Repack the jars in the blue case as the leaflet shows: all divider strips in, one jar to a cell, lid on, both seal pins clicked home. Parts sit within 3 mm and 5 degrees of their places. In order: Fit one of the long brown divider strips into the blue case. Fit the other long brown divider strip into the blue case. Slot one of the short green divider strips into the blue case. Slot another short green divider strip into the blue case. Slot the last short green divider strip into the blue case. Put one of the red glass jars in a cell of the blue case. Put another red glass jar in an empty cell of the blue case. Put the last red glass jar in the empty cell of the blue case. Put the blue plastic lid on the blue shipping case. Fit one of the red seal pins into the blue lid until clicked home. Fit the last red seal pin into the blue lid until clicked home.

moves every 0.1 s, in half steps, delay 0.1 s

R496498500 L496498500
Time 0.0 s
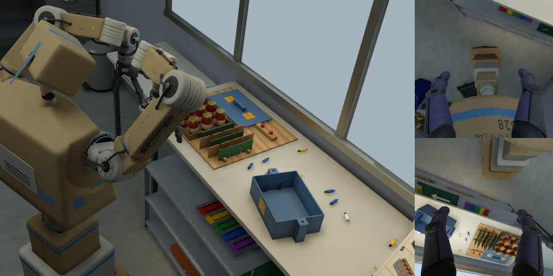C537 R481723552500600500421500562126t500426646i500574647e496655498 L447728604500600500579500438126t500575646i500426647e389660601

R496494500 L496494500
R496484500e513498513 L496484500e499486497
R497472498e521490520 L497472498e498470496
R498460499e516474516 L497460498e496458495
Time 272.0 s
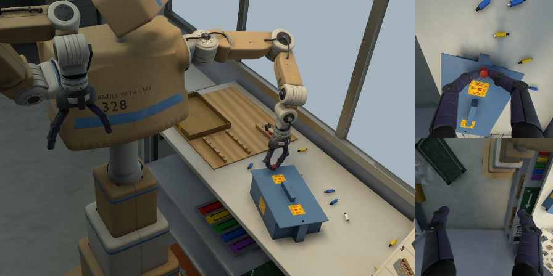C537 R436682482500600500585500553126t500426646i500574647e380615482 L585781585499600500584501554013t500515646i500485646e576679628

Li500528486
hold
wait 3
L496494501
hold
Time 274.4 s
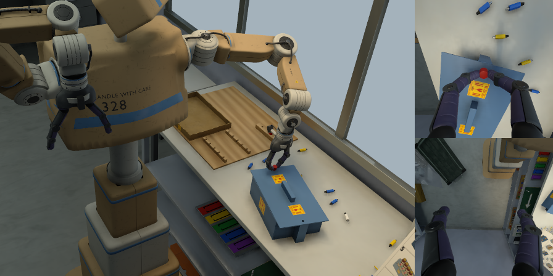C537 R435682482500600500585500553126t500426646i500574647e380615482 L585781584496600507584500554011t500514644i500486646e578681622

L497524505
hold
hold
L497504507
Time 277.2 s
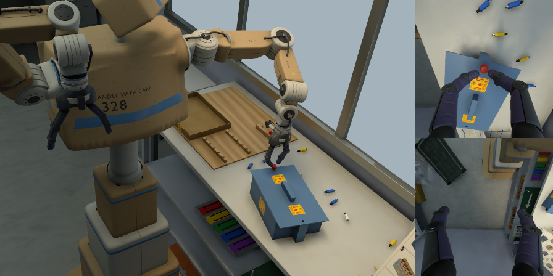C537 R436682482500600500585500553126t500426646i500574647e380615482 L585777584500600500584500554015t500516646i500484647e576678629

Lt500494500i500505500
Lt500494500i500505500
Lt500494500i500505500
Li500506500
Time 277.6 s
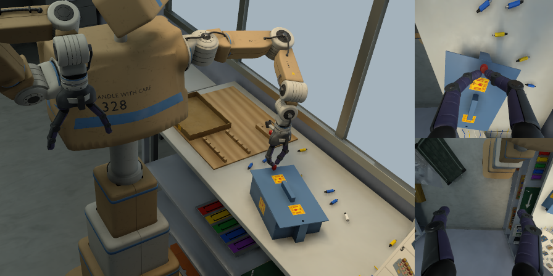C537 R436682482500600500585500553126t500426646i500574647e380615482 L585777584500600500584500554001t500507646i500490647e576678629

Li500506500
Lt500495498i500507497
Lt500492496i500512495
Lt500496498i500505497
Lt500496498i500506497
hold
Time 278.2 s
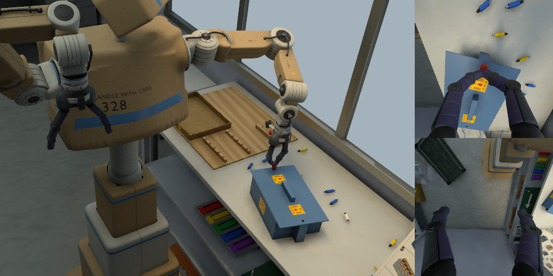C537 R436682482500600500585500553126t500426646i500574647e380615482 L585777584500600500584500554000t500505646i500492647e576678629

L498502502
L499510504t500497498i500505498
L498514502
L496514501t500491496i500513494
L498520500t500478487i500531481
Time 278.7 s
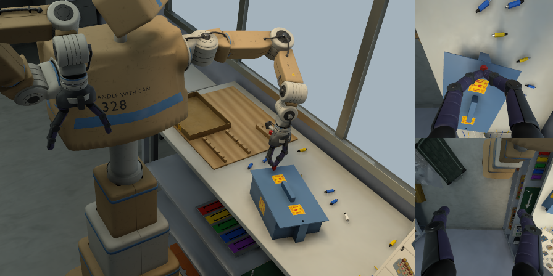C537 R435682482500600500585500553126t500426646i500574647e380615482 L585778585500600500584500554000t500506646i500493646e576679628

L498524500t500467477i500545464
L496518501t500467476i500546462
hold
Li500545463
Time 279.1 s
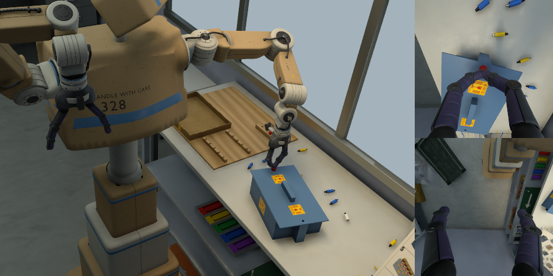C537 R435682482500600500585500553126t500426646i500574647e380615482 L585780585501600500584499554000t500503644i500494645e576679628

hold
Lt500470479i500544465
L496508501t500471480i500542468
L496502501t500472482i500541470
L496496501t500473482i500540471
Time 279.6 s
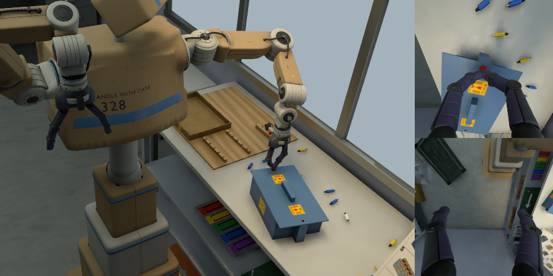C537 R436682482500600500585500553126t500426646i500574647e380615482 L585780585500600500584500554000t500503644i500494645e576679628

L496492501t500474483i500539472
L496492501t500484489i500528482
Lt500503498i500505495
Lt500517501i500487500
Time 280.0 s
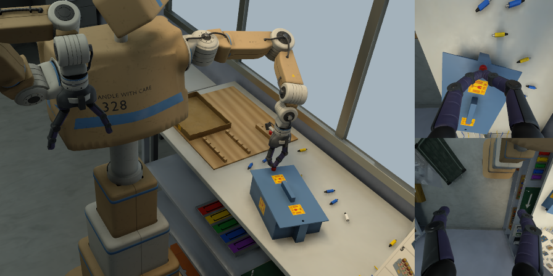C537 R436682482500600500585500553126t500426646i500574647e380615482 L585779585500600500584500554000t500505644i500494645e576679628

Lt500517502i500484502
Li500485503
hold
hold
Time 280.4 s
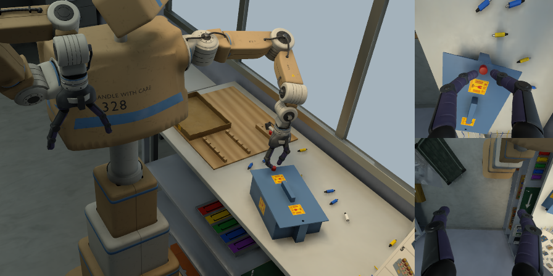C537 R436682482500600500585500553126t500426646i500574647e380615482 L585779585500600500584500554025t500521646i500480647e576679628

L496498501
L496510501
L496522501
L498516500
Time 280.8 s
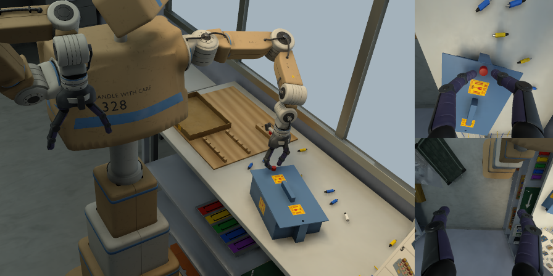C537 R436682482500600500585500553126t500426646i500574647e380615482 L584781585500600500584500554026t500522646i500479647e576680627

L498504500
hold
Lt500494500i500505500
hold
